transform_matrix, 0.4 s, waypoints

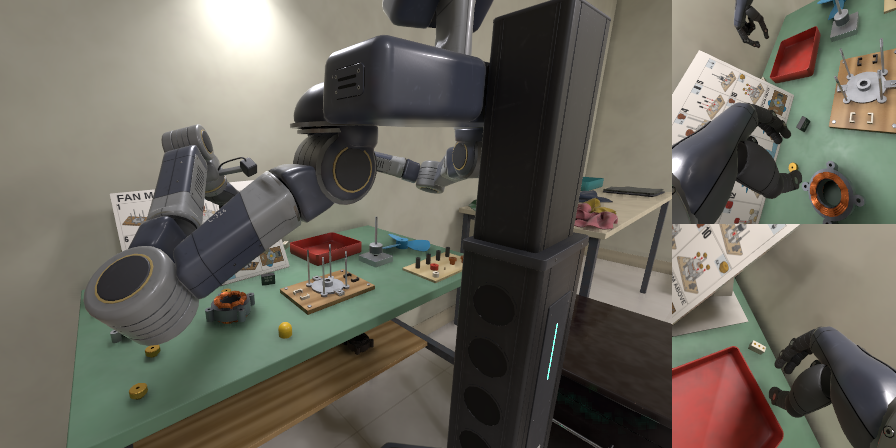R 625 -86 142, 5 -1 -100, 83 56 4, 25, tips 15 27 124, 23 67 126, 6 67 125, -10 40 66, -21 39 59. L 378 266 174, 0 0 -100, -64 77 0, 45, tips 15 -17 124, 24 -77 125, 7 -77 125, -10 -40 66, -21 -39 59. Base. Camera -312 503 388, 78 -58 -26, -60 -80 -2
right matrix: -0.560 0.827 0.051 0.625 0.827 0.561 -0.011 -0.086 -0.038 0.036 -0.999 0.142; gripper: 0.025; thumb: 0.015 0.027 0.124; index: 0.023 0.067 0.126; middle: 0.006 0.067 0.125; ring: -0.010 0.040 0.066; little: -0.021 0.039 0.059
left matrix: -0.770 -0.638 0.004 0.378 -0.638 0.770 0.004 0.266 -0.005 0.000 -1.000 0.174; gripper: 0.045; thumb: 0.015 -0.017 0.124; index: 0.024 -0.077 0.125; middle: 0.007 -0.077 0.125; ring: -0.010 -0.040 0.066; little: -0.021 -0.039 0.059
base: 0.000 0.000 0.000

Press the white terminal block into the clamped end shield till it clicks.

right matrix: -0.646 0.760 0.071 0.683 0.762 0.648 -0.001 -0.021 -0.047 0.053 -0.997 0.101; thumb: 0.015 0.026 0.124; ring: -0.010 0.040 0.067
left matrix: -0.770 -0.638 0.003 0.378 -0.638 0.770 0.003 0.266 -0.005 0.001 -1.000 0.174; thumb: 0.015 -0.016 0.124
